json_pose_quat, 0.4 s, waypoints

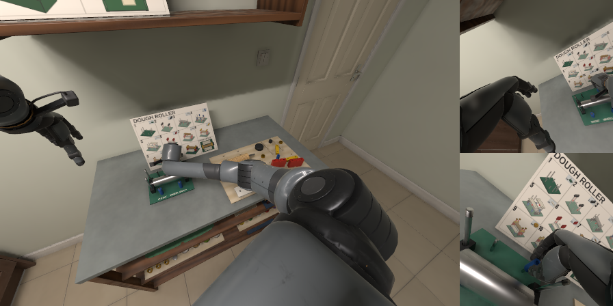R 719 -188 75, 5 -1 -100, 95 -30 5, 7, tips 17 35 124, 25 60 124, 6 57 124, -14 43 56. L 604 58 430, 0 0 -100, -100 0 0, 96, tips 17 13 122, 29 -106 123, 6 -107 125, -18 -107 121. Base. Head -41 45. Camera 111 -53 713, 53 -46 -71, -66 -75 0
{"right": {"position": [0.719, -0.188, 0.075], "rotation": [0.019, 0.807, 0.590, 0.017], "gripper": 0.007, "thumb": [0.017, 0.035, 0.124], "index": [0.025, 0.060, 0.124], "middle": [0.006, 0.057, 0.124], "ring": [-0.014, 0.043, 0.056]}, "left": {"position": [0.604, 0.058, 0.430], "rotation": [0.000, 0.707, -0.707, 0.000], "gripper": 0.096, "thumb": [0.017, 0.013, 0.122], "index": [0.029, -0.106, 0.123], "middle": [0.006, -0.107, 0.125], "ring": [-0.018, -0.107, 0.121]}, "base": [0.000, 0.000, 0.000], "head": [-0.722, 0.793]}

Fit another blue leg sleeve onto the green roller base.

{"right": {"position": [0.719, -0.189, 0.049], "rotation": [0.020, 0.807, 0.590, 0.017], "gripper": 0.000, "thumb": [0.019, 0.052, 0.118], "index": [0.024, 0.050, 0.121], "middle": [0.006, 0.048, 0.120], "ring": [-0.013, 0.043, 0.056]}, "head": [-0.719, 0.793]}
